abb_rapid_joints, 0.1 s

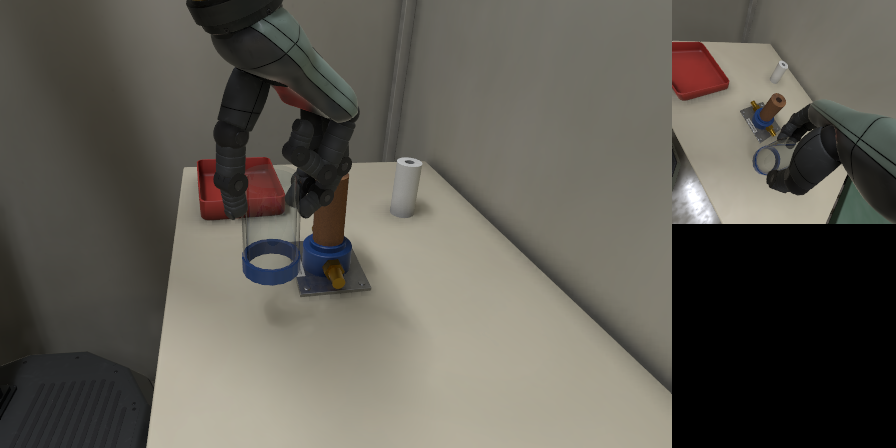R joints 43 20 82 26 -93 -69, 515 -295 157, -16 -8 -98, 86 48 -18, 51, tips 20 20 149, 31 90 150, 9 89 150, -14 52 68. Torso joints 825. Camera 500 -678 346, 17 85 -49, 99 -16 7
MoveAbsJ [43.2,19.8,82.3,25.6,-93.3,-68.7], vmax, fine, tool0;
g_MoveTo 50.6;
Set_thumb [20.3,19.8,148.8];
Set_index [30.8,89.5,150.1];
Set_middle [8.7,89.5,150.2];
Set_ring [-14.2,51.6,67.7];
Set_torso [824.9];

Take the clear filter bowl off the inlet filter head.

MoveAbsJ [42.7,18.0,77.8,24.2,-84.7,-65.7], vmax, fine, tool0;
g_MoveTo 36.0;
Set_thumb [22.0,38.9,145.7];
Set_index [29.8,80.8,148.1];
Set_middle [8.6,80.6,148.1];
Set_ring [-14.3,51.7,67.7];
